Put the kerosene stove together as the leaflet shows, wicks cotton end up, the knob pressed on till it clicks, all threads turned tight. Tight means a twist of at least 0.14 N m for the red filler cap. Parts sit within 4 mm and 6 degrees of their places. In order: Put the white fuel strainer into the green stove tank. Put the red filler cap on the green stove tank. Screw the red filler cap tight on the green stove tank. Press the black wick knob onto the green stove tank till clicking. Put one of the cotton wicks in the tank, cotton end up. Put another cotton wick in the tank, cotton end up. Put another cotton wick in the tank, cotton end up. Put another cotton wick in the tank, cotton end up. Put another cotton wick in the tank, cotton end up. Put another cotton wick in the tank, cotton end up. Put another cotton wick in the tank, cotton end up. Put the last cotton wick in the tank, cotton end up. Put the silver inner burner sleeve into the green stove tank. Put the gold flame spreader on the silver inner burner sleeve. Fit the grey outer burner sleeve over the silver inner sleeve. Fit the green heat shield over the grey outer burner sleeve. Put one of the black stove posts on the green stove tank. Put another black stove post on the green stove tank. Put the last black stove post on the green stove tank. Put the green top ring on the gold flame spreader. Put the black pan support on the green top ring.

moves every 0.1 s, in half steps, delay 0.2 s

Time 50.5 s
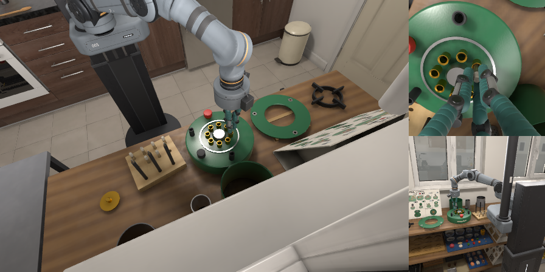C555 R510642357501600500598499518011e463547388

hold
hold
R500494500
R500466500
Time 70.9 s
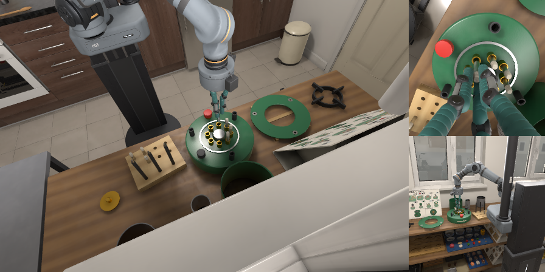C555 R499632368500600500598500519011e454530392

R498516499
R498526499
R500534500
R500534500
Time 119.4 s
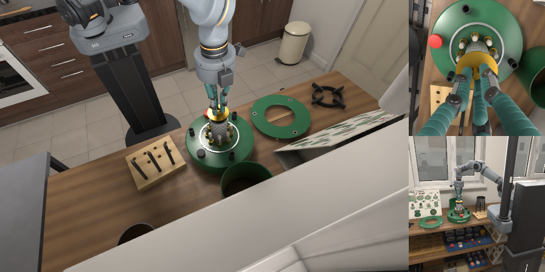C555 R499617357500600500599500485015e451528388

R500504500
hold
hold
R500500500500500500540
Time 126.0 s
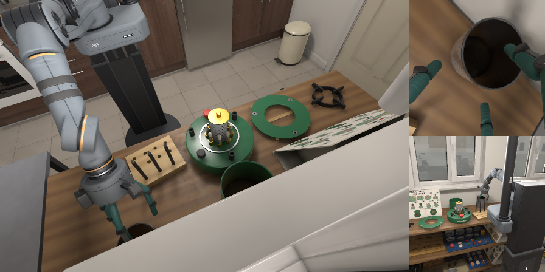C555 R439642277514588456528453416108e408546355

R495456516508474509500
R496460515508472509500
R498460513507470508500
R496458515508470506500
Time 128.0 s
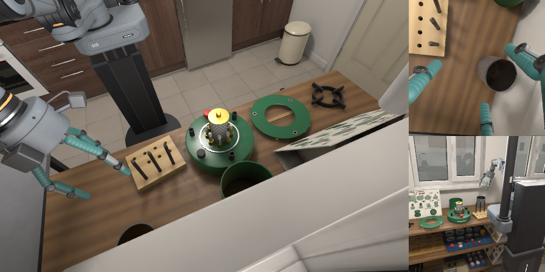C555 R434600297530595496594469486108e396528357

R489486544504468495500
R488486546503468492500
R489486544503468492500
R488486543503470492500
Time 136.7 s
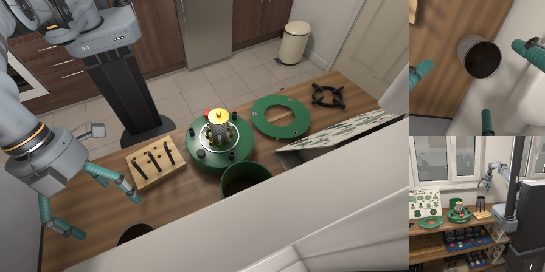C555 R437612280522595476598479503128e398535353

R519584457481522499500
R512570474486518499500
R505540486490510500500
hold
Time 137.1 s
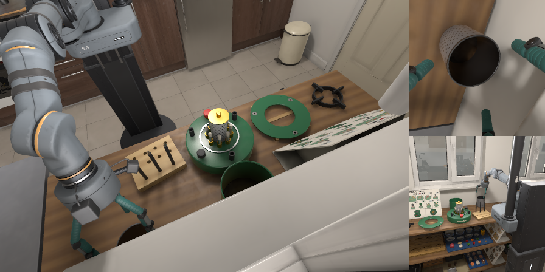C555 R441631270516591462597479489128e406549350

R500500497
hold
hold
hold
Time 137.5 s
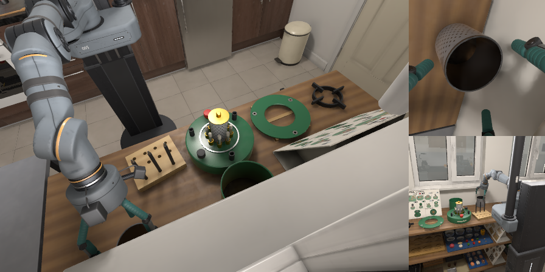C555 R442634269515590459597478487128e407552351

R501500498
hold
hold
R506510489
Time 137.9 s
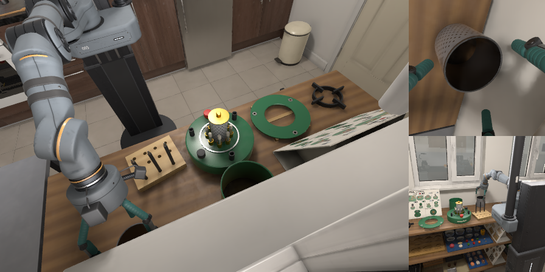C555 R442634269515590459597478488128e407552351

R507522480
R505540486
R502552494
R498548496
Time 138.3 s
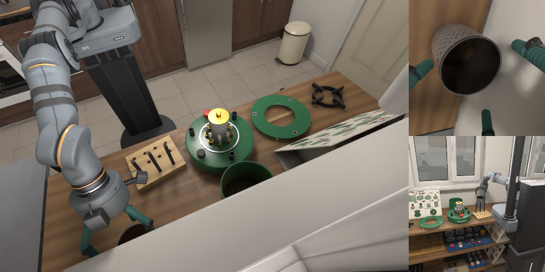C555 R443637266515590459597478487128e409558350

R500538497
R501522498
hold
hold
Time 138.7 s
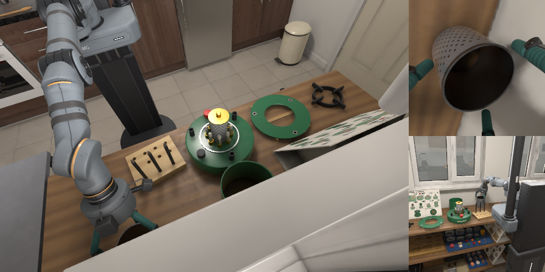C555 R443647266515590459597478488128e411569350

hold
R502500501500500500480
hold
R500500500
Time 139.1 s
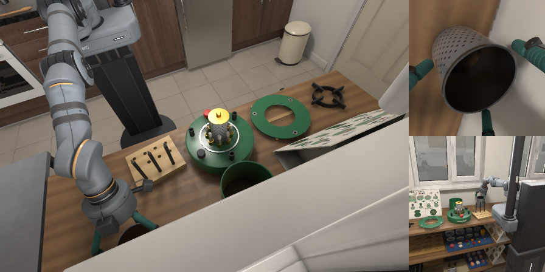C555 R443647266515590459597478488128e411570350

hold
hold
hold
hold
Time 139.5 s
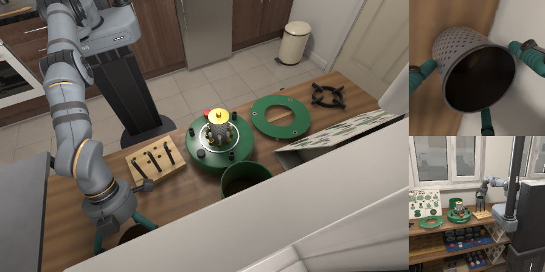C555 R443647266515590459597478488120e411569350

hold
R500498500
R498470503500496500500e481460496
R496436512500490500500
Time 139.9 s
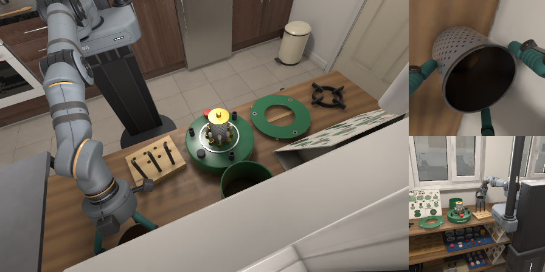C555 R443647266515590459597478487120e411569350

R490408520503482500500
R489400529504478501500
R492402541504478501500
R490412554504478501492
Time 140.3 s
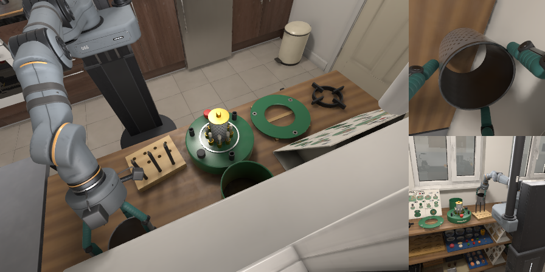C555 R442636268517590460598479494115e406556350

R482422569503476500500
R478434581503476500500
R477444588503476500500
R479448589503476500500
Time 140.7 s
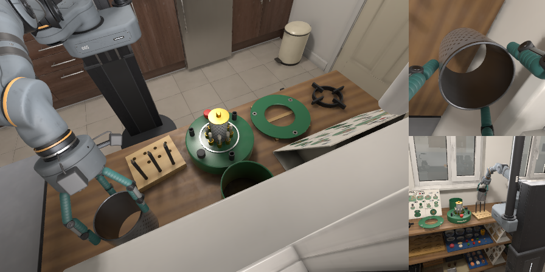C555 R439617279523591465597480511115e396535356

R478450591503476500500
R476450589503476500500
R476450589503478500500
R478450591503478500500
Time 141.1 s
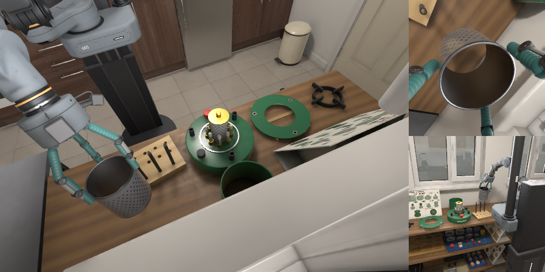C555 R433604300530591470593479529115e385519369

R479450592501476498500
R480454587501476498500
R482476569501480498500
R488498546501484498500
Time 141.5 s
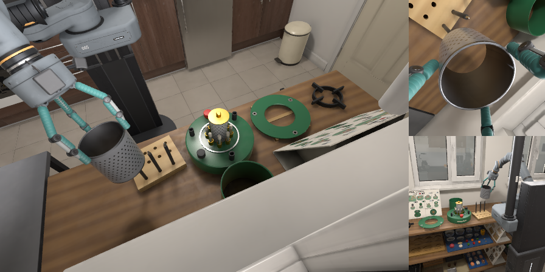C555 R428594319535590474587479545115e375507383

R496506522501490498500
hold
hold
hold
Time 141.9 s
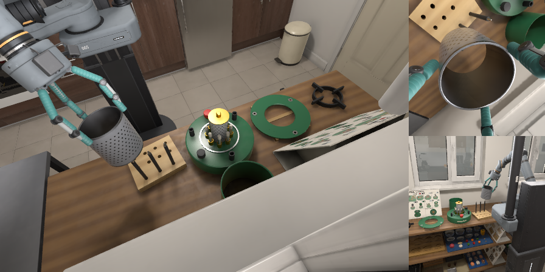C555 R426593328538590478582478553115e369503390

B500501500
B500506500
B500516500
B500528500
B500539500
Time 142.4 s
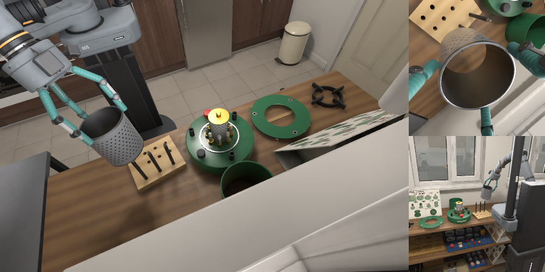C555 R427593328538590478582478553115e370503390

B500548500
R503500502499500502500 B500556500
R502500501 B500561500
B500565500
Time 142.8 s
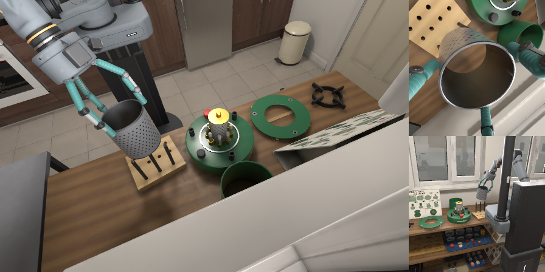C555 R441593334538590478582478553115e384503396

B500566500
B500565500
B500562500
B500557500
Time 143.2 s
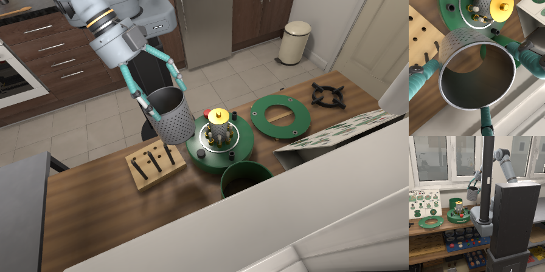C555 R467593344538590478582478553115e410503406

B500550500
B500542500
B500532500
B500521499
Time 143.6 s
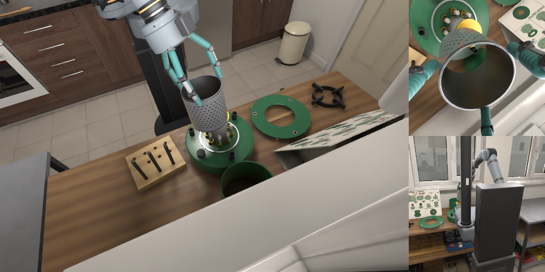C555 R488593353538590478582479553115e433503416

B500510500
hold
R496498499501500498500
R498498499
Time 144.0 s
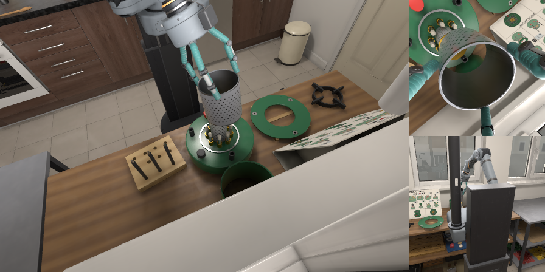C555 R500593358537590478582479553115e443503419

hold
hold
hold
hold
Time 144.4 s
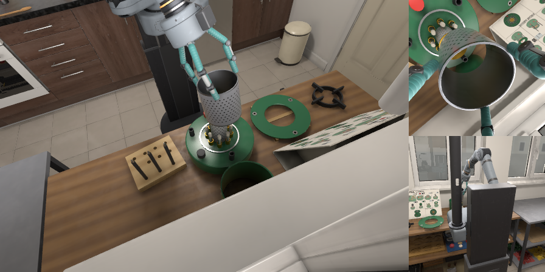C555 R499593357538590478582478553115e442503419

R499496502505500506500
R497492500509500514500
R498490499510500517500
R497492500510500517500
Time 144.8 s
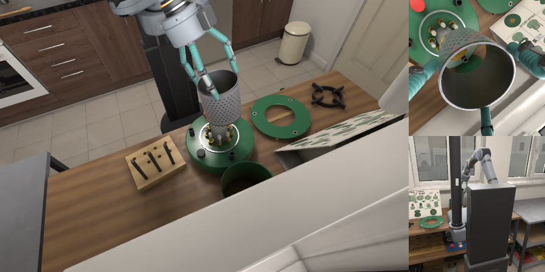C555 R499593358537591480582478552115e443503418

R497494500
R498496499
R497498500500500500500
hold
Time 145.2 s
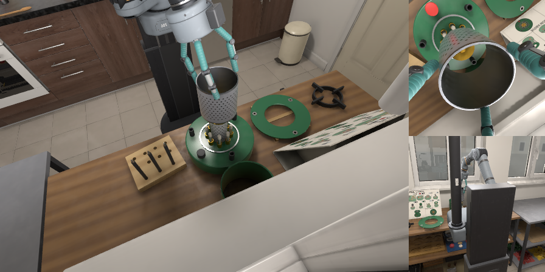C555 R499591358527595486584484551115e449503415

hold
R500512503
R499526504
R499538502
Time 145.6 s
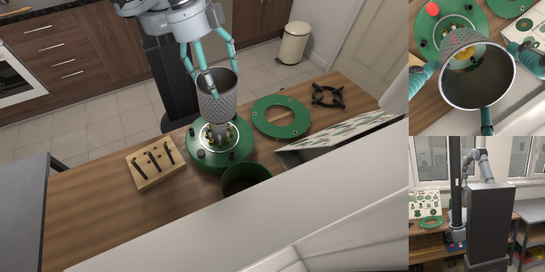C555 R499591358526595486584484551115e448503415

R500544500
R500562500
R500574500
R499578502
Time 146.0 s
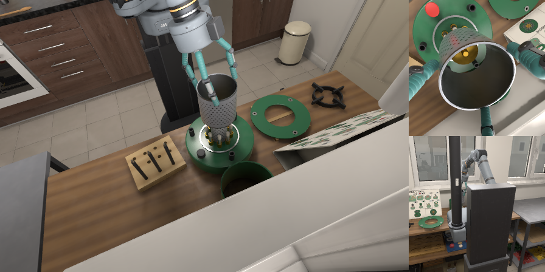C555 R499597358526595486584484551115e449505414

R500572500
R500556500
R500538500
R499518502
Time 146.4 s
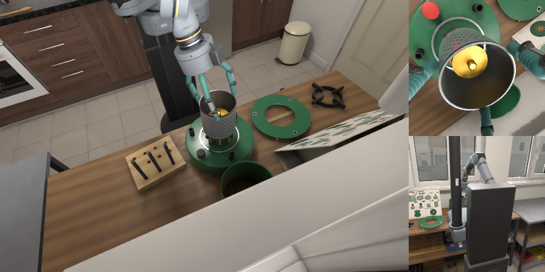C555 R499613358526595486584484551115e452512409

hold
hold
hold
hold
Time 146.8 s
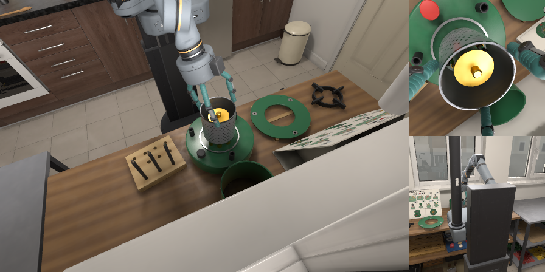C555 R499620358526595486584484551115e453514408

hold
hold
R500498500
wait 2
R499506502
R499514502
R499524502
R500530500
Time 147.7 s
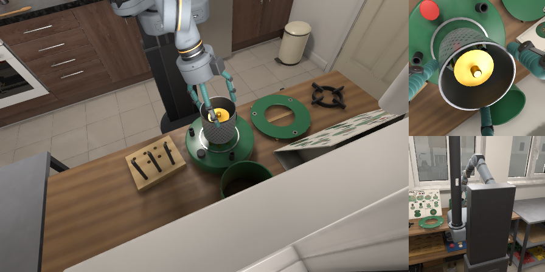C555 R499621358526595486584484551115e453515408

R499532502
R498524499
R498514499
hold
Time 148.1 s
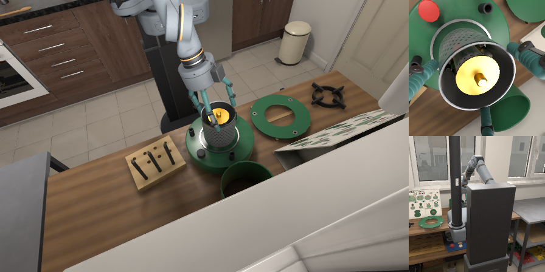C555 R499627358526595486584484551115e454518406

hold
R499502502500500500513
hold
hold
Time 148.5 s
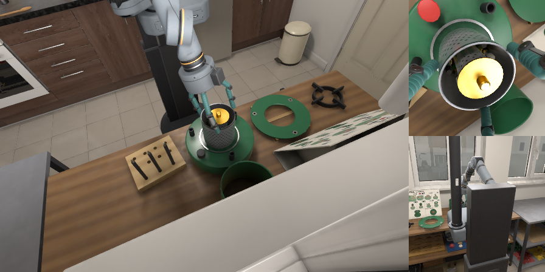C555 R498628358526596486584484551115e454519405

hold
hold
hold
R501490498
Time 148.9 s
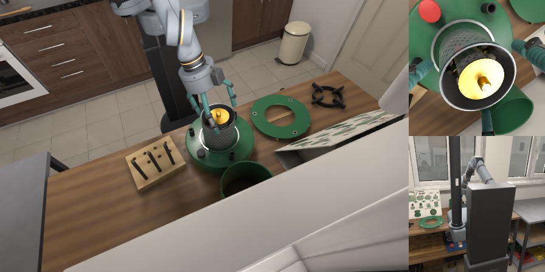C555 R498629358526596486584484551128e454519405

R501474498
R500458500
R499446502
R502446501
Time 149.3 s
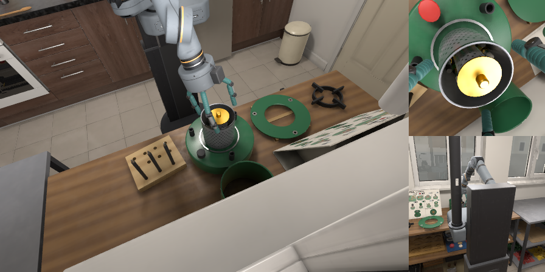C555 R498626358526596486584484551128e454517406

R502458501
R501476498
hold
hold
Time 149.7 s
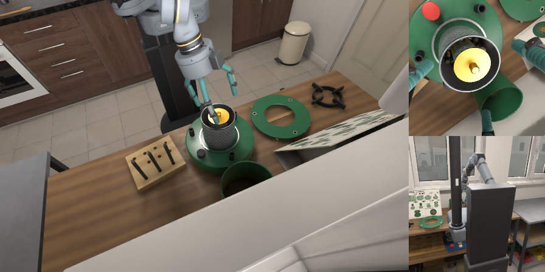C555 R498615359526595486584484551128e452512409

R500500500
hold
R503500492499494502460
R507502478495480506460
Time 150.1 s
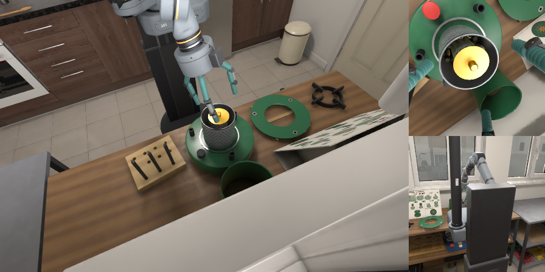C555 R498614358526596486584484551128e452511409

R511504466493472510460e515524479
R513506462493468510460
R510504463493468510460
R510504463491468508460
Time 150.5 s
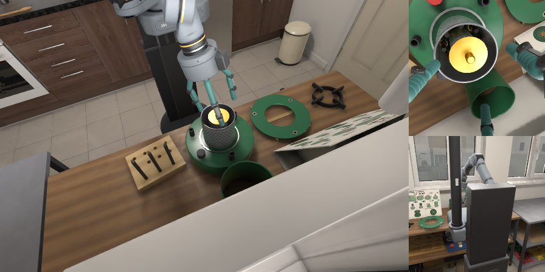C555 R500615354524596487578489562112e454514406

R513504462491468508460
R510504463493468510460
R511504461493468510464
R513506462493468510500
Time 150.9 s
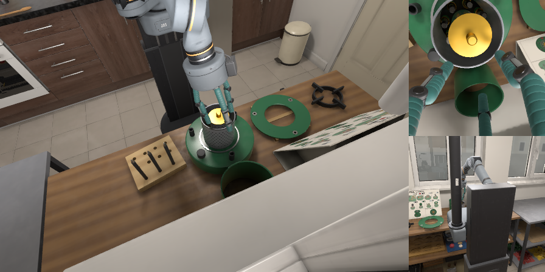C555 R503616345520597487558498581072e459519400

R512506464493468510500
R510508463493468510500
R510510463494468511500
R512514464494468511500
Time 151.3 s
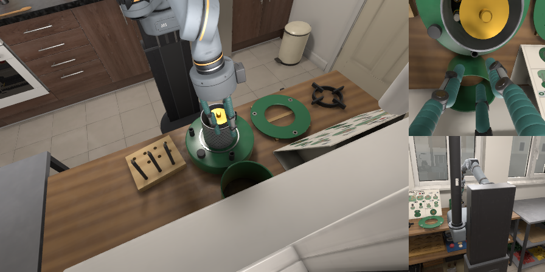C555 R505617338517598488539505592040e464524395

R512520467494468511500
R510524470496466509500
R510526473496466509500
R510528473496466509500
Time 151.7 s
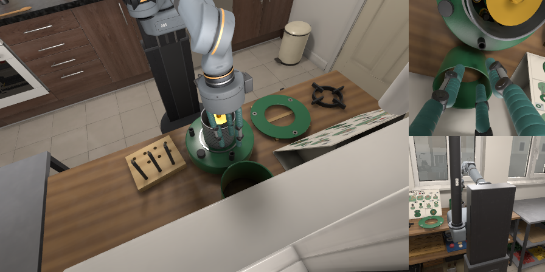C555 R507620330512599489511510599040e471531389

R512530474496466509500
R510530473496466509500
R510530473496466509500
R509530472497468510500
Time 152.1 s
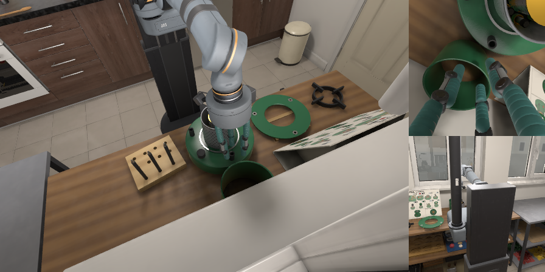C555 R510627324508599489485512598040e477540384

R507524480497474508500
hold
R498500496
hold
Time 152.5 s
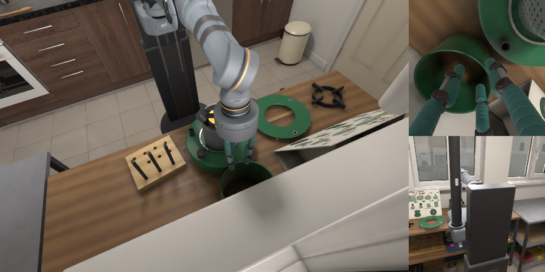C555 R512632320505599489463512592040e483551381

R501500498
R504508498
R504518498
R502530497
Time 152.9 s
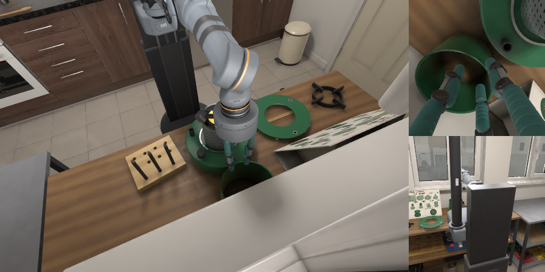C555 R511632319505599489464512592040e483551381

R504542498
R501542498
R500538500
R498526499
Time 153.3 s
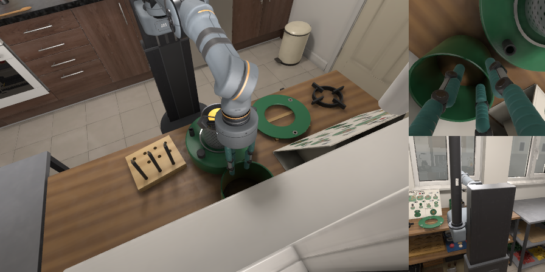C555 R512640319505599489464512592040e485556380

R501512498500500500500
hold
hold
hold
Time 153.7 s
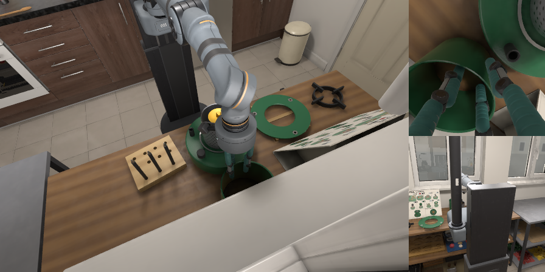C555 R512644319505599489464512592040e485561380

R494498508500500500468
R492498517e478468503
R492496521e478468506
R492498521e480478507
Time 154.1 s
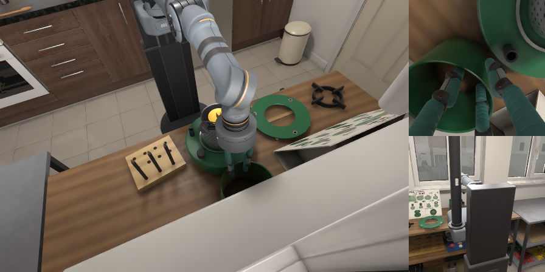C555 R511644320504599489464512592036e484559380

Re488486506
R497496508500500500500
R497470508494500498500
R495438514489500494500
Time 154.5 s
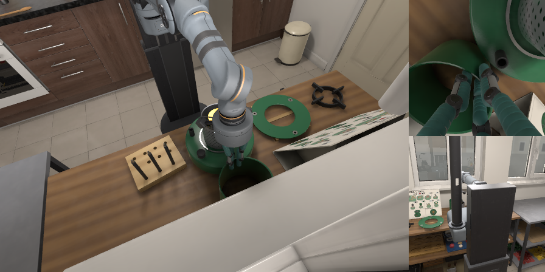C555 R510644323504599489464512592014e480554382

R487420525488500493500
R484416528488502493500
R487418528489502494497
R487420525491502496500
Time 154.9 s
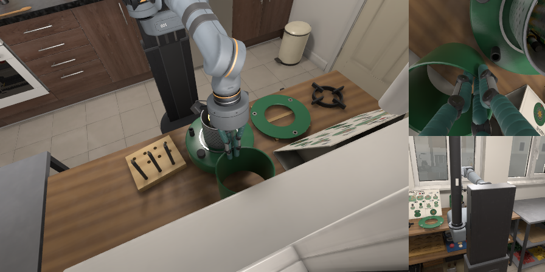C555 R508633326507598482464519591010e475541387

R484414528497502498500
R485408531503502500500e480446527
R488402533510502503500e490458517
R490400537518504506500e502460511
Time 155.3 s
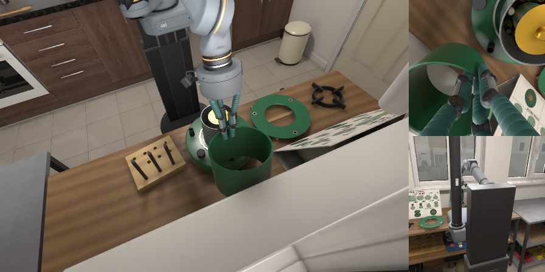C555 R505616333509597476466526591010e467526396

R491404546520504507500
R489416559517504508500
R480442580512502507500
R475470598511502506500
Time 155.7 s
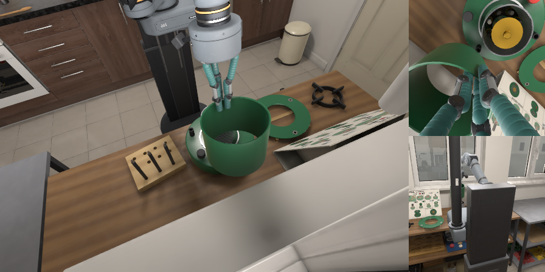C555 R502593343505599489468512594010e466516400

R471494606510504503500
R474508603509504502500
R478514591508504503500
R482510574508502503500
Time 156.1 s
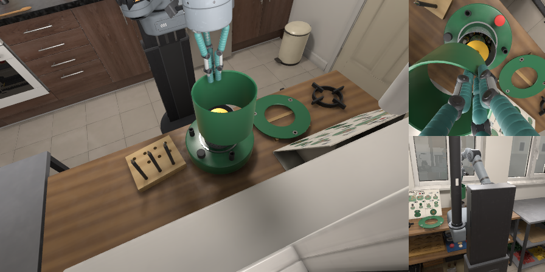C555 R497588360502600495470505595010e461506410

R492504541
R498500513
R500500500502500501500
R501500498
